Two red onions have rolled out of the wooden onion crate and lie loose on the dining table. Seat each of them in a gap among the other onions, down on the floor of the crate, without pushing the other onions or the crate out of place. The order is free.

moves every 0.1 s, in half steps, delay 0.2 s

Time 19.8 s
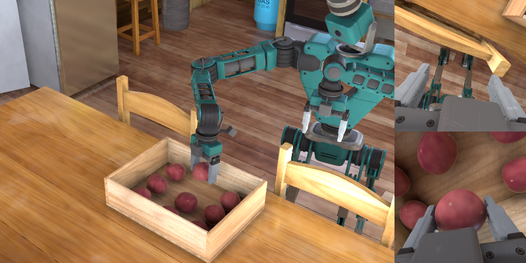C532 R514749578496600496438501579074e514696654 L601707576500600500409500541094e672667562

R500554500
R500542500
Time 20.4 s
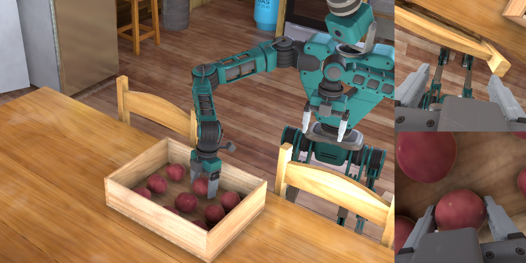C532 R514764578496600497438500578074e515702653 L601707576500600500409500541094e672667562

hold
hold
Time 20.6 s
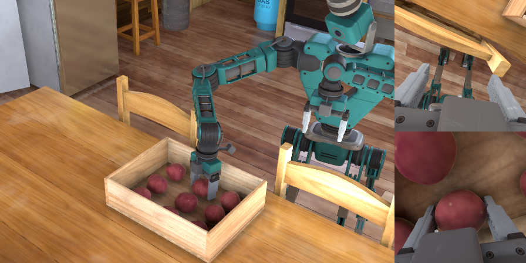C532 R514765578496600496438500578074e515702653 L601707576500600500409500541094e672667562

hold
hold
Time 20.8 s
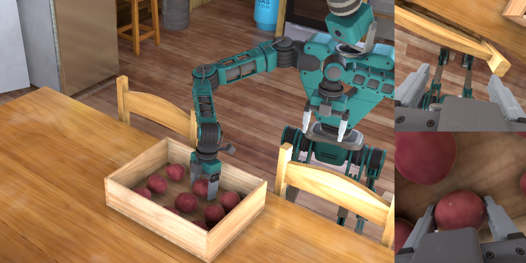C532 R514765578496600496438500578078e515702653 L601707576500600500409500541094e672667562

hold
hold
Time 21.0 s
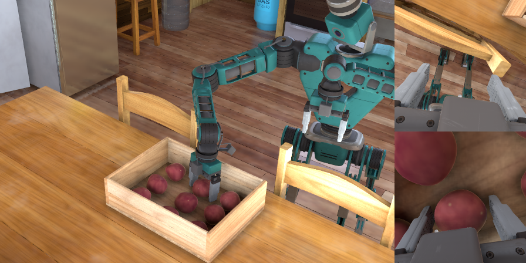C532 R514765578496600497438500578088e515702653 L601707576500600500409500541094e672667562

hold
R500488500
R500472500
R500450500
